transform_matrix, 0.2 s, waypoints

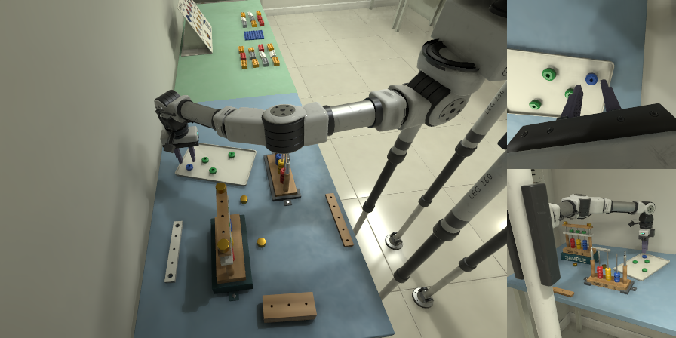R 881 -186 855, 0 -1 -100, 100 1 0, 34. Base. Camera 706 490 1521, -5 -66 -75, -99 12 -4
matrix: -0.007 1.000 0.001 0.881 1.000 0.007 -0.013 -0.186 -0.013 0.001 -1.000 0.855; gripper: 0.034
base: 0.000 0.000 0.000

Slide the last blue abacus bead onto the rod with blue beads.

matrix: -0.007 1.000 0.002 0.882 1.000 0.007 -0.014 -0.187 -0.014 0.002 -1.000 0.849
